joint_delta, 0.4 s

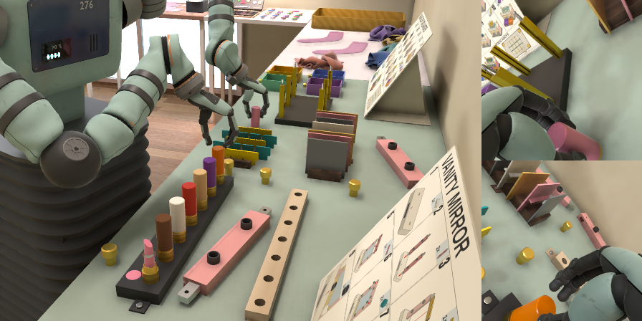R joints 58 3 -62 110 61 -129 109, 357 133 117, 0 0 -100, 91 41 0, 24, tips 12 21 105, 20 59 106, 6 57 106. L joints 75 116 -133 138 19 -65 157, 231 495 40, 0 0 -100, -60 -80 0, 19, tips 13 -22 104, 21 -54 105, 5 -53 106. Torso joints 221. Base. Camera 889 -613 513, -48 76 -43, 84 54 1

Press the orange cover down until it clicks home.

R498502496499495506498482t500509500i500490500m500491500 L500500500500500500500485t500489497i499505499m500506498 B500500500
